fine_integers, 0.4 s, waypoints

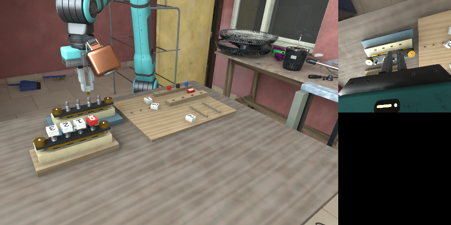R 390 -588 113, 0 1 -100, 26 97 1, 12. Camera 1017 -971 402, -55 69 -47, 77 64 5
39038,-58788,11263,4113,31145,104,1246

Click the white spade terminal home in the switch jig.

38882,-59800,8089,4105,31160,4,0
